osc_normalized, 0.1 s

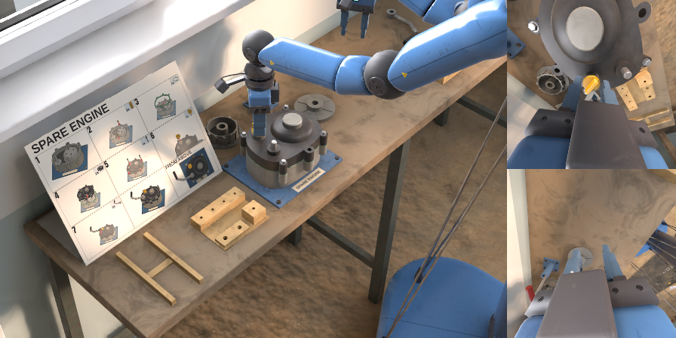R 439 -355 187, 0 0 -100, -100 0 0, 41. L 601 16 138, 0 0 -100, -28 96 0, 38. Base. Camera 245 1430 1402, 18 -70 -70, -97 -25 0

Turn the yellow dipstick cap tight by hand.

[0.000, 0.000, 0.000, 0.000, 0.000, 0.000, 0.14, 0.000, 0.004, 0.001, 0.000, 0.000, 0.331, 0.20, 0.000, 0.000, 0.000]
